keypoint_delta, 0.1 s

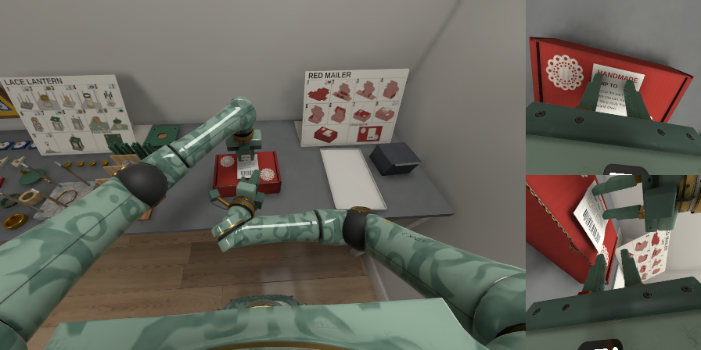R -20 456 331, 24 27 93, 7 -96 26, 24. L -63 483 442, -2 99 14, 100 0 10, 35. Base. Head -3 53. Camera 571, 0 80 60, 100 0 0

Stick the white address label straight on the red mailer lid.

R557491515490512498491501504 L500504500503501500495501499 B500500500
